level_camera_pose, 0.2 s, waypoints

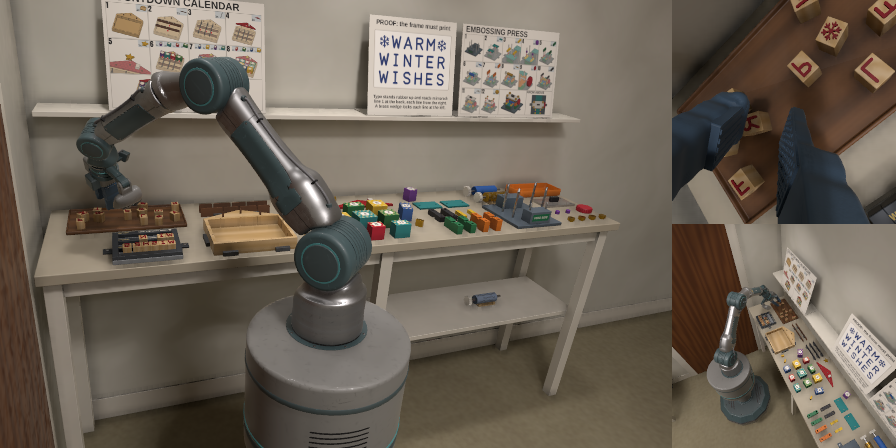R -568 538 1313, -15 85 51, 75 43 -50, 27. Base. Camera 609, 3 38 92, 100 -9 0
R358634578485585551575543450027 B500500500

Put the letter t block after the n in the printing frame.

R346637593488587549598504518027 B500501500
